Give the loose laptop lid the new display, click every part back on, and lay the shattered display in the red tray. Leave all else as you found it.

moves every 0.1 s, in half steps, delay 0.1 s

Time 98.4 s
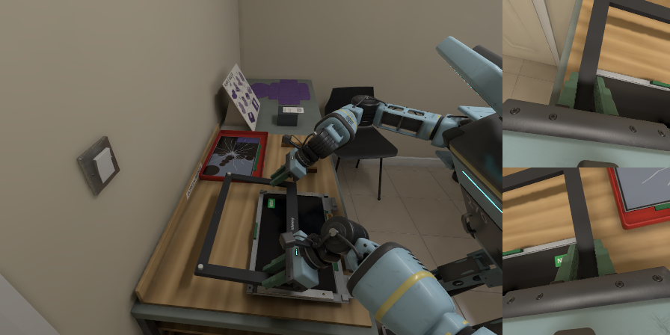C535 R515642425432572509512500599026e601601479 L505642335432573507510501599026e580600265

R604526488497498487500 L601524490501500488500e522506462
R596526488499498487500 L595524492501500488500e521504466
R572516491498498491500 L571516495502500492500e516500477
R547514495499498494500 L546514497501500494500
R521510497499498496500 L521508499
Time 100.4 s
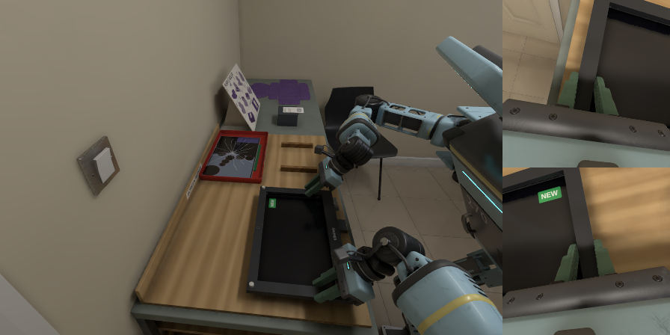C535 R542651422439579508512500599026e608604487 L533651331439579506511501599026e586603254

R501502504 L500502508
R501502504
R500500498 L500500502
R499502494 L499500498
R500502492 L499500496
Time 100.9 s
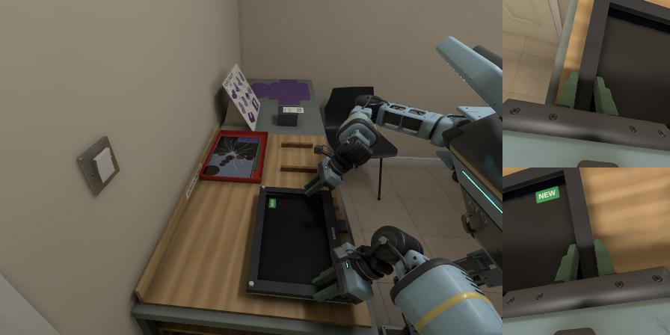C535 R542651423439579508512500599026e609604488 L533651332439579506511501599026e586603255

L499502496
R500502498 L500502502
R500502502 L501502504504500501500
R500502502
R500504500 L500504502
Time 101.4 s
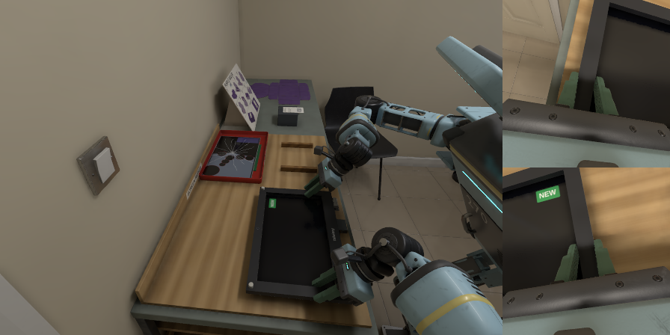C535 R542652422439579507512500599026e608604488 L533652332439579506511501599026e586603254

R502504499 L500504500
R502504499
R500502498 L500502502
R498504500 L498502501
R500504498500498502500 L498502501504500501500
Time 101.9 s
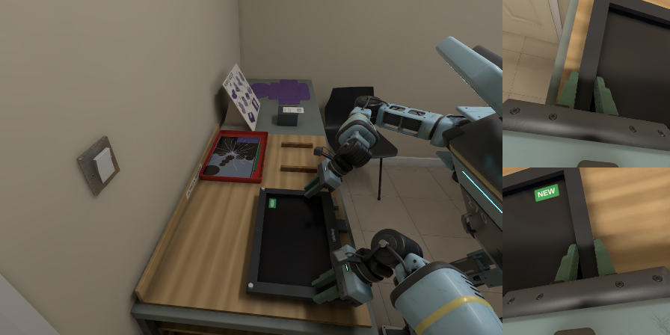C535 R542652422439579507512500599026e608605488 L532653332439579506511501599026e586604254

L498504501
R500504498 L500504502
R498506500500496500500 L503506503504498501500
R496508499 L503508503
R498510500 L501510502
